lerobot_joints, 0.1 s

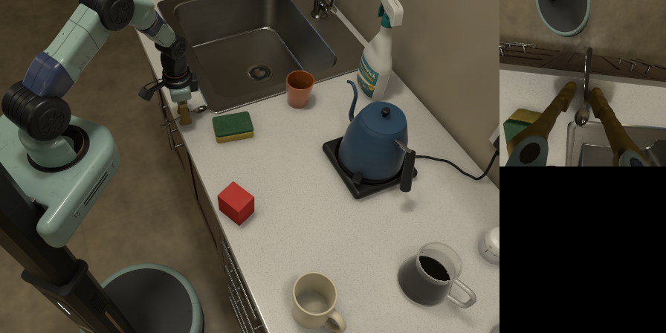R joints 17 54 98 0 29 37, 362 -92 15, 0 0 -100, 80 60 0, 24. Torso joints 847. Camera -288 -544 865, 54 22 -81, 38 -93 -1
{"j1.pos": 16.7, "j2.pos": 53.7, "j3.pos": 97.7, "j4.pos": -0.4, "j5.pos": 28.7, "j6.pos": 36.9, "grip.pos": 24, "t1.pos": 846.7}

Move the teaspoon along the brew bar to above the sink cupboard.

{"j1.pos": 17.2, "j2.pos": 48.1, "j3.pos": 98.6, "j4.pos": 0.4, "j5.pos": 34.0, "j6.pos": 33.7, "grip.pos": 64, "t1.pos": 846.7}
